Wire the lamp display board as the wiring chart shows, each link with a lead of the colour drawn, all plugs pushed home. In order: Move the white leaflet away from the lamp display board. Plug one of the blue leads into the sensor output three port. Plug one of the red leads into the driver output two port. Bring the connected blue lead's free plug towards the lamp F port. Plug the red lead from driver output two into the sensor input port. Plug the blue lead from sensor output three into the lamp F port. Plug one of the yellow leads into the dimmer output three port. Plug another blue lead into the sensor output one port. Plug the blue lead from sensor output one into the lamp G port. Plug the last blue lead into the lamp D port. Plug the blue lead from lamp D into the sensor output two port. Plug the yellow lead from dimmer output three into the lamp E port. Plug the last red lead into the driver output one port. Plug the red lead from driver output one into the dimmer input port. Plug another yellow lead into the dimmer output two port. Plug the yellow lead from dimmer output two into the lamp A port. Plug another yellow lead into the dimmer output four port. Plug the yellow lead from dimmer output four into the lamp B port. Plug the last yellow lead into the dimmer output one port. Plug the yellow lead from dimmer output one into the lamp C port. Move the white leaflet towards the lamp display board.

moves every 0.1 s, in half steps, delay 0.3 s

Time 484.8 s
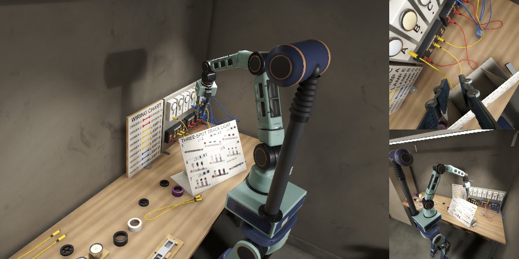C528 R527677625493597524596500527025e575580538

B484474499
B482470499
B480468500
B479465500
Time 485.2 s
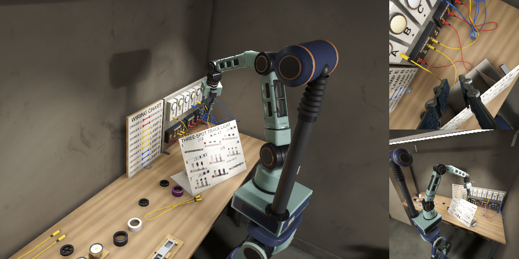C528 R535677628493597524596500527025e581580540

B479466500
B480466499
B481469499
B483472500
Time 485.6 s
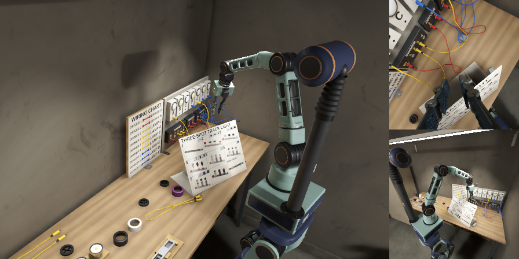C528 R554677633493597524596500527025e601580546

B486477500
B489482500
B492488500
B497494500
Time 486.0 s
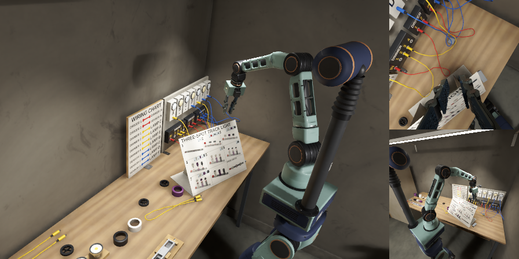C528 R567677637493597524596500527025e613580549

hold
hold
hold
hold
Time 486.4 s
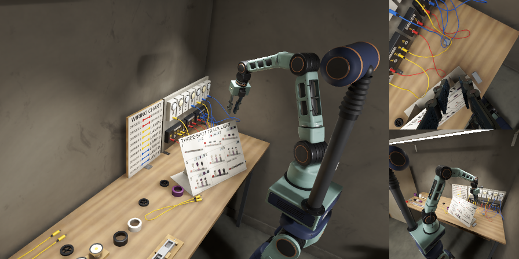C528 R571677639493597524596500527025e619580551

hold
R503512476498508500500
R506524448496516499500
R506532424494522499500
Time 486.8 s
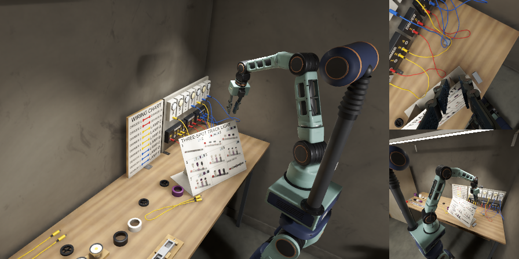C528 R571677639493597524596500527025e619580551

R507540408492526499500
R510548396490530500500
R511550388490534500500
R506552385490534498500
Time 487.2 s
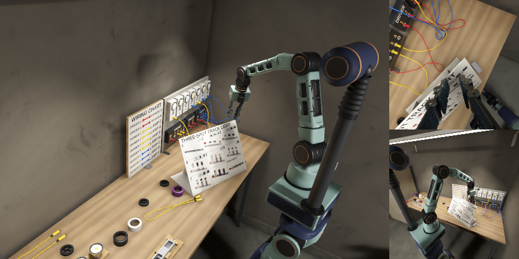C528 R572683627496598522599501514025e619578546

R499552386492534499500
R491556386492536499500
R482556391494538499500
R469560394498540500500
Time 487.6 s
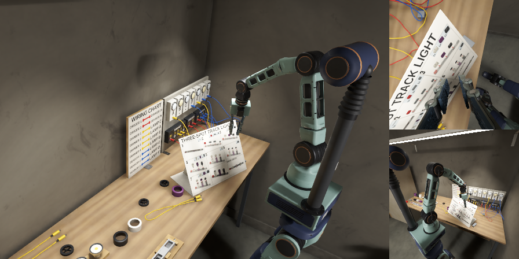C528 R573696599501599515599501486025e620575535

R462558401500540498500
R456560400503540496500
R449560405505540497500
R442560408510540492500
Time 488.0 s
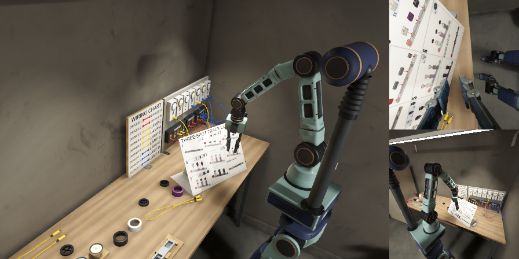C528 R568707579506599513593500462025e616575533

R433558416513538486500
R422556426518536481500
R419554434521536475500e373588463
R418552440523534474500e375606462
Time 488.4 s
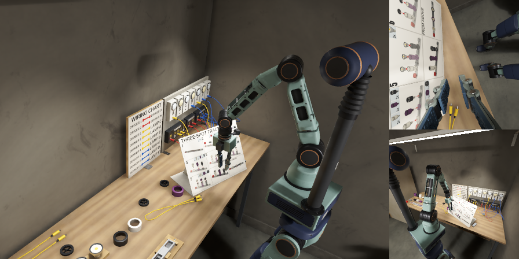C528 R554721557518597517575498434025e593584529

R417550443523532474500
R422546449521528475500
R433540457516524479500
R453528469513518486500
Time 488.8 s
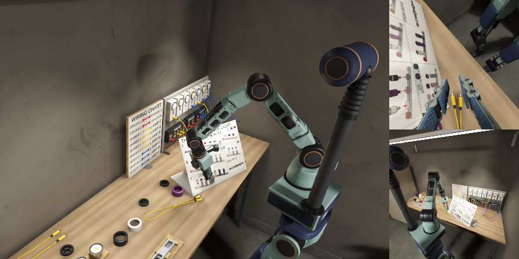C528 R536732543542587525555497417025e566606520

R468520478510514492500
R482510488
R492504499500502500500
hold
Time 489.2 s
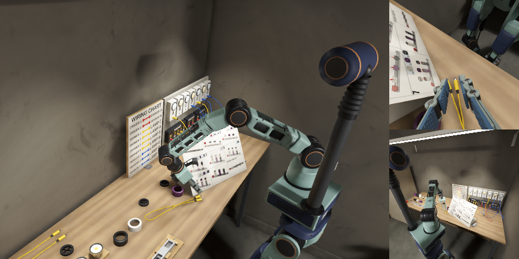C528 R526739536556579526543500410025e554625515

hold
R507520503500500500500
R513542505500502500500
R517556507
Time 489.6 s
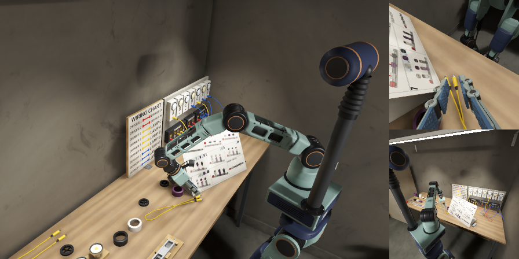C528 R524740535558578526540500409025e552630514

R515554507500502500500
R511546504
R506534501
R502522500
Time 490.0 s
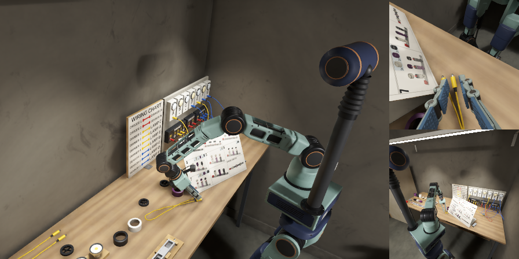C528 R527748536558577525539500408025e551634514

R504522501500500500475
hold
hold
hold
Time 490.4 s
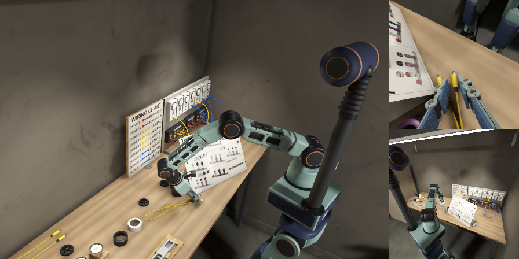C528 R528755537558577525539500408024e549638514

R500508500
hold
hold
hold
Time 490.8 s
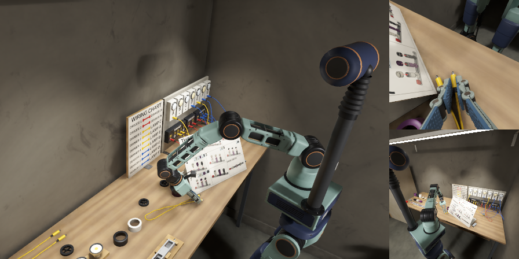C528 R528755537558577525539501408011e549639514

Re501500494
R502508500e500504467
Re500508445
Re502514435
Re502522435
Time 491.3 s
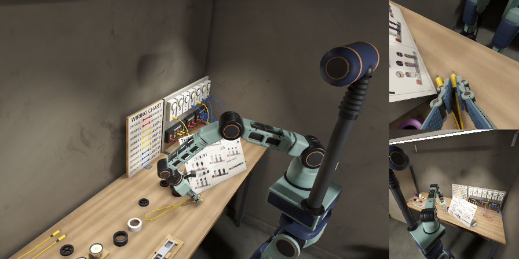C528 R528755537558577525539500408011e549639512

Re504528436
Re506530438
Re508536436
Re510542439
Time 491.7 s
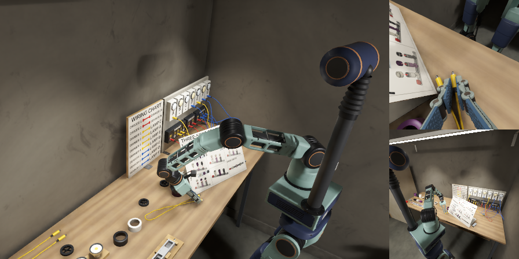C528 R528755537558578524539500408011e550643499

Re508548447
Re512552447
Re513554452
R504510503e512562458
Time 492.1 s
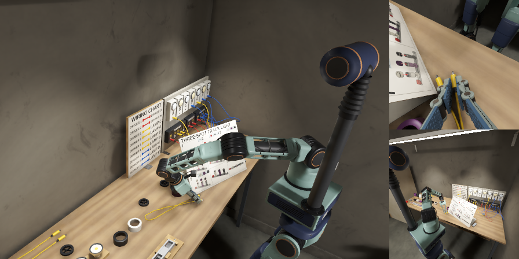C528 R528755537558578524539500408011e551648489

hold
hold
R504508503500500500500
Re521588463
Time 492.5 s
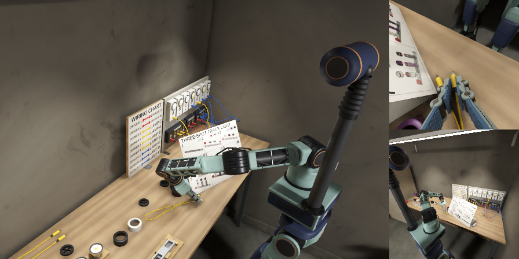C528 R528755537558578525539500408011e554658480

Re538652452
Re535630474
R500508500e525592497
Re521578508
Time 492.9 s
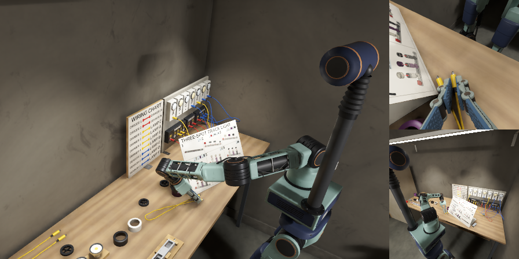C528 R528755537558578524539500408011e556666476

R502504500e517558507
R502494500
R500484500500498500500e500488492
R496474499498494502500e497468485
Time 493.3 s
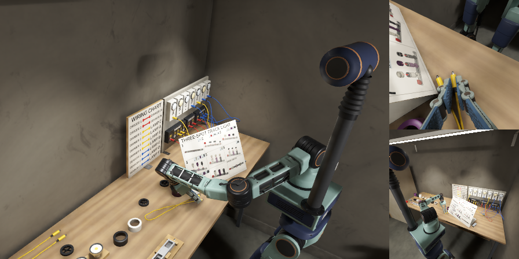C528 R528755537558578525539500408011e561689473

R496468497498490502500e498458479
R496464497498488502500e503462476
R494460497498484502500e504470476
R492454499498480502500e509474473
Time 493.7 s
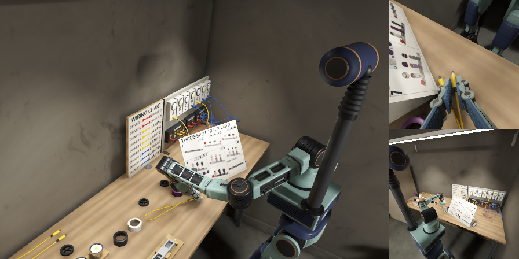C528 R528750537556578526543499410011e562686471

R490450498495478503500e512472472
R489446496495476503500e514472470
R487440495495472503500e516472468
R487436495495468505500e521472465
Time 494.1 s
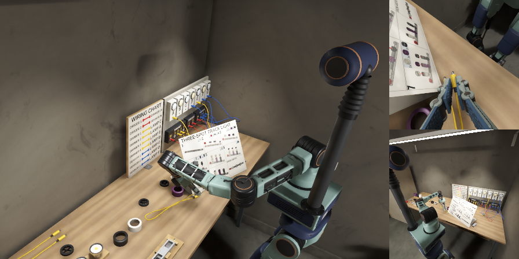C528 R527742536551580531553498415011e563681466

R486430497493462505500e523466464
R485424495493460505500
R481420494495456505500
R481420494497454506500
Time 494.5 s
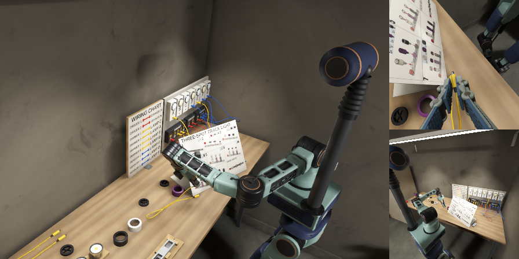C528 R524728536541583538571497429011e567675459

R479420494497452504500e531456465
R479422494499452504500e530462471
R479420494501452504500e534462470
R481418492503452505500
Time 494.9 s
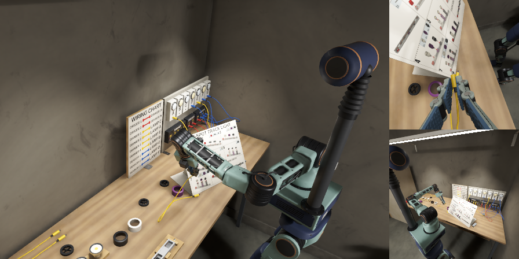C528 R520711534523586545590498457011e573664451

R481420494503454505500
R479418494506452503500
R479414494507454503500e536456482
R479412492509454504500e535456486
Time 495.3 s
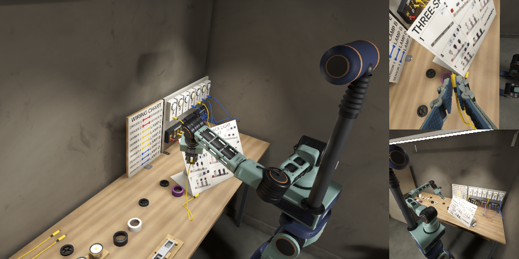C528 R515691533500586550600502497011e582651444

R481410492511454504500e537450489
R483408495511456506500e534450492
R481408494511458506500e523464496
R481408494511462504500e510478502
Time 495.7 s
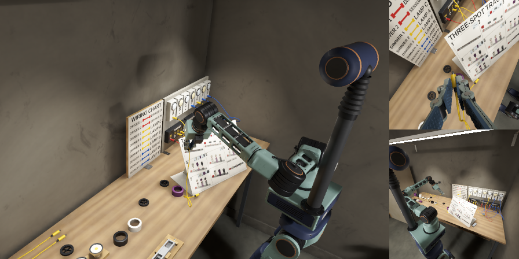C528 R511675532482583552596504527011e587643441

R483410495509466504500e505480505
R483410495509468504500e506466509
R485406495509468504500e504460513
R485408493507472503500e513446517
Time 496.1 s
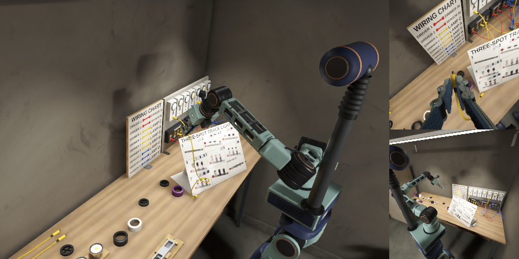C528 R507654530464578550583503555011e593635440

R481412492507474505500
R479412494507476505500
R472416495507480505500
R467422494507484507500
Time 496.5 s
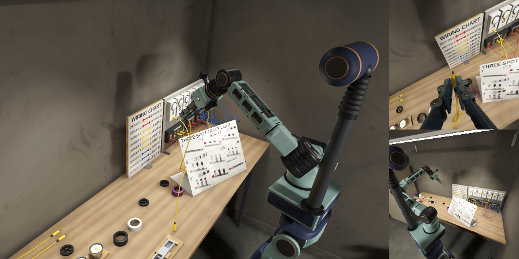C528 R504634529451574545569501573011e594626443

R459428492506488509500
R451434491508490512500e483484523
R443442491508490514500e478494520
R433450489509492516500
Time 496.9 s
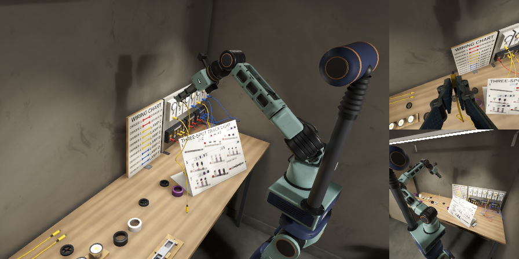C528 R496614527441569542557500582011e595613450

R427454490511494518500
R421462489510494520500
R413468487512494523500
R413474487512496523500
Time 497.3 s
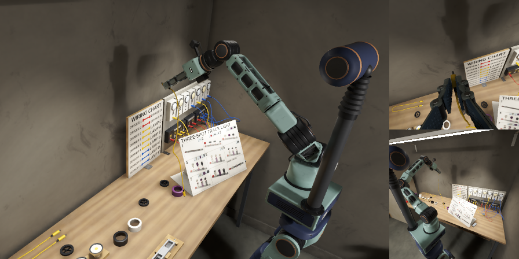C528 R483603526432560543553499585011e589612455

R415480486512496523500e462532509
R417484488512498523500
R421492489512498521500
R425498490510498520500
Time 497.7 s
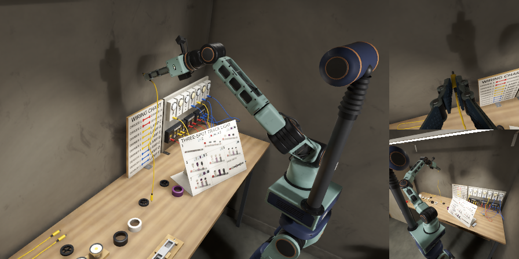C528 R466597523424547545551500586011e584615458

R432500491509498518500
R440500493509500516500
R451500493508500514500
R458500494506498511500
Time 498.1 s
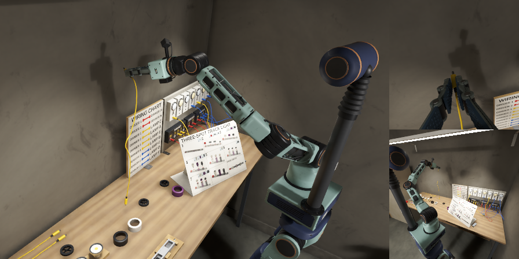C528 R449596521418532547550500587011e576622461

R468500496504498509500
R476500497503500507500
R484500497501500504500
hold
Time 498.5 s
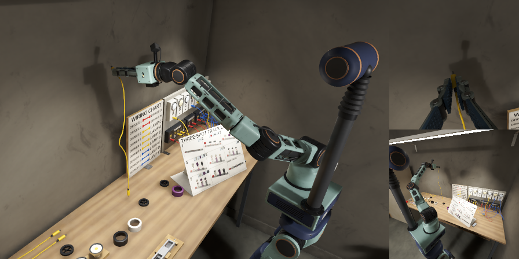C528 R439596520415522549550500587011e570627464

hold
hold
hold
hold
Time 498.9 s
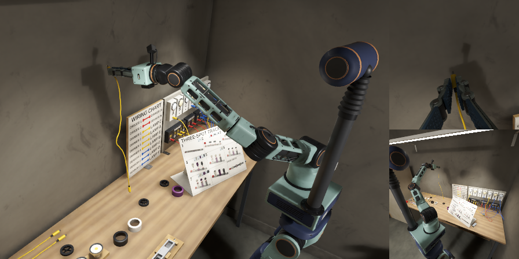C528 R436596519415519549550500587011e568629466

hold
hold
hold
hold
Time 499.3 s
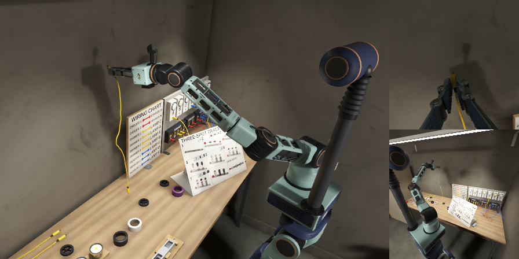C528 R436595519415519549550500587011e568629466

hold
hold
hold
hold
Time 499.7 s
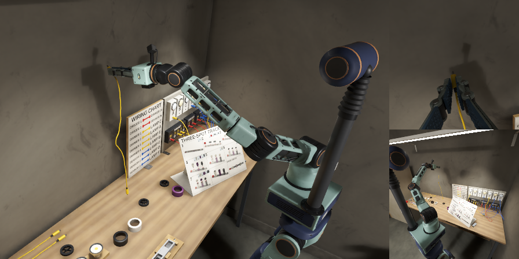C528 R436595519415519549550500587011e568629466

hold
hold
hold
hold
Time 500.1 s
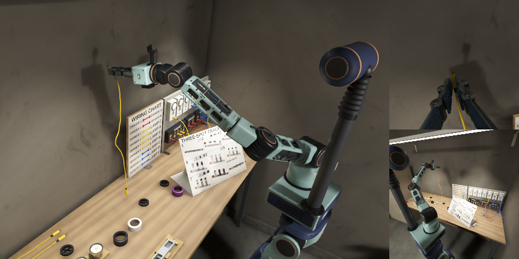C528 R436595519415519549550500587011e568629466

hold
hold
hold
hold
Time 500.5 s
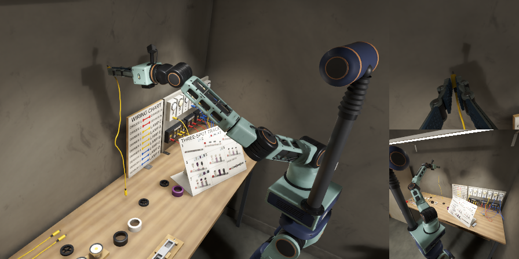C528 R436595519415519549550500587011e568629466

hold
hold
hold
hold
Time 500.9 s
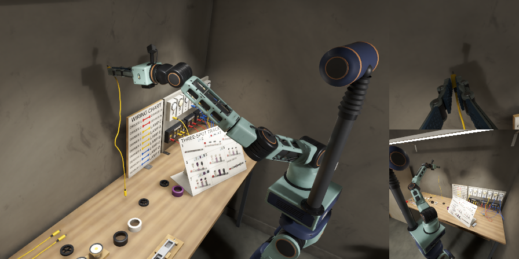C528 R436595519415519549550500587011e568629466

hold
hold
hold
hold
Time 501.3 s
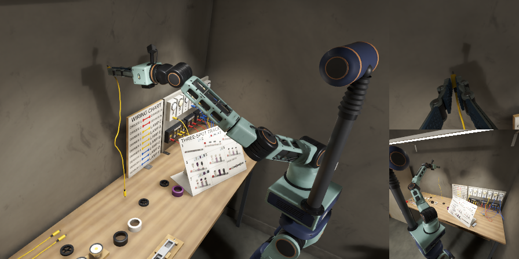C528 R436595519415519549550500587011e568629466

hold
hold
hold
hold
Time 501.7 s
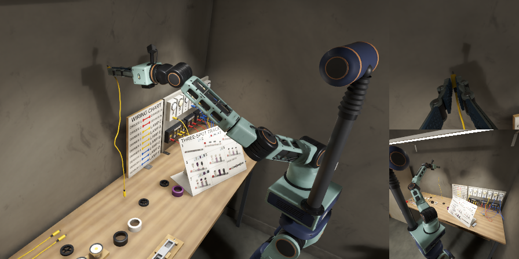C528 R436595519415519549550500587011e568629466

hold
hold
hold
hold
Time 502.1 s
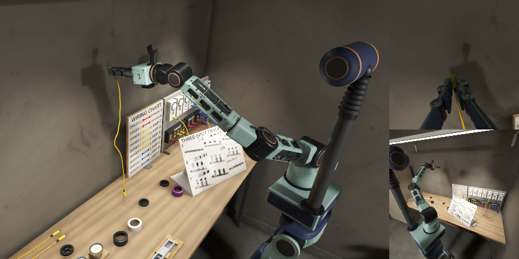C528 R436595519415519549550500587011e568629466

hold
B503501500
B514503500
B528506500
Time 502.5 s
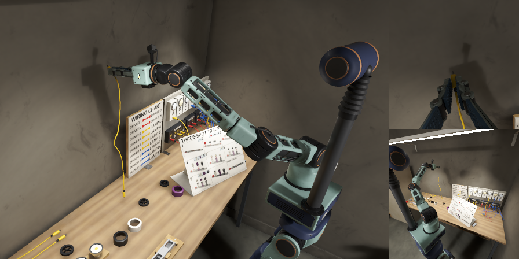C528 R436595519415519549550500587011e568629466

B536508500
B533508500
B521505500
hold
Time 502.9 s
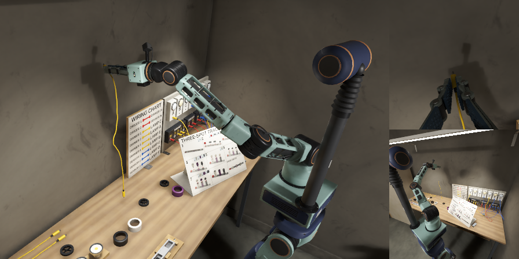C528 R429595523415519549550500587011e563629469

hold
hold
hold
hold
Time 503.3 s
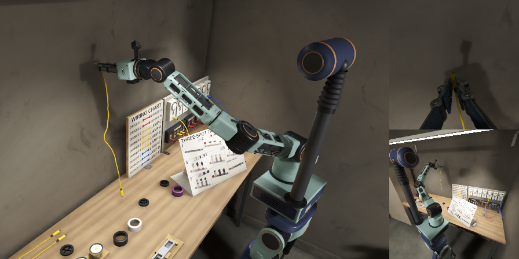C528 R422596527415519549550500587011e554629474

hold
hold
hold
hold
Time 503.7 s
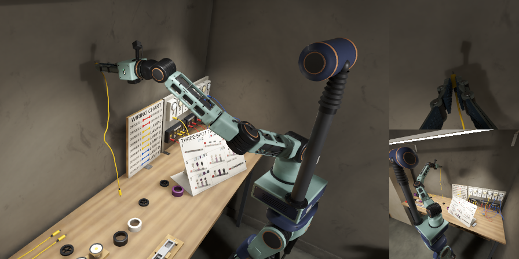C528 R423595527415519549550500587011e554629474

hold
hold
hold
hold
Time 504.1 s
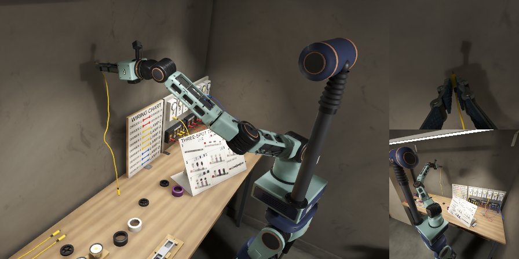C528 R423595527415519549550500587011e554629474

hold
hold
hold
hold
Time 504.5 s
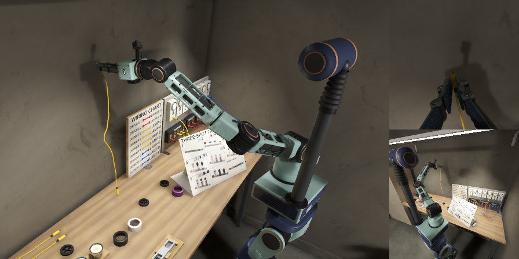C528 R423595527415519549550500587011e554629474

hold
hold
hold
hold
